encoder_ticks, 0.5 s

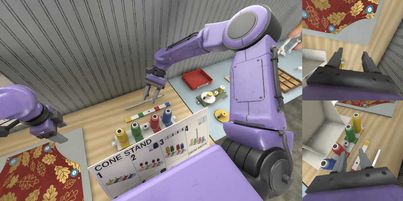R joints 131 26 15 92 31 -85 73, 454 -175 141, -42 59 -69, 81 59 1, 38. L joints 141 47 39 120 -42 -80 -14, 430 208 172, 0 0 -100, 100 0 0, 59. Torso joints 709. Base. Head -25 54. Camera 117 -31 635, 53 -25 -81, -42 -91 0
3533,2347,2223,3091,2404,1081,2874,38,3655,2578,2494,3417,1574,1136,1889,59,709,0,0,2048,1764,2662

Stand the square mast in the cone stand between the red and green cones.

3469,2408,2236,3053,2500,1213,2888,38,3655,2577,2494,3417,1574,1136,1889,59,709,0,0,2048,1764,2661
